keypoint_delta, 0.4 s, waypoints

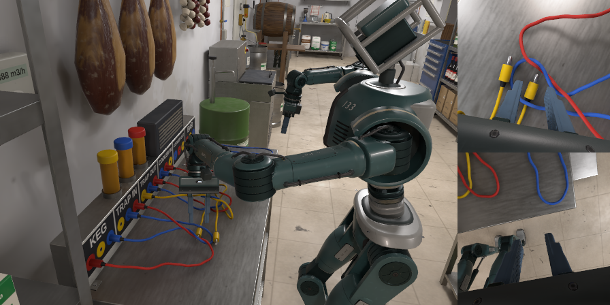R 242 507 1357, -14 99 2, 18 1 98, 32. L -67 587 830, 2 92 -40, -100 -1 -7, 32. Base. Camera 647, 1 42 91, 100 -3 0

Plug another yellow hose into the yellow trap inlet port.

R500500500 L504521486489504516490503502 B500500500
